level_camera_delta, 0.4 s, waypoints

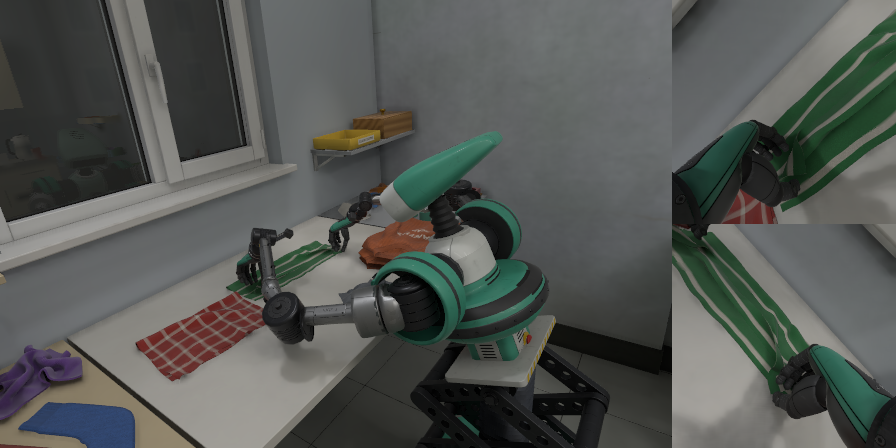R -45 646 1470, -4 100 1, -94 -4 35, 10, tips 15 34 125, 21 59 125, 4 59 125, -12 60 122, -27 62 109. L -317 629 1210, -2 100 0, 67 1 -75, 44, tips 15 -17 124, 21 -76 125, 4 -76 125, -13 -77 122, -28 -78 109. Base. Camera 1442, -3 35 94, 100 9 0

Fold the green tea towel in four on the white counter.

R500501500500500500501t500500500i501500500m499500500r500500500l500500500 L500518500500500500501t500500500i500500500m500500500r500500500l500500500 B500500500
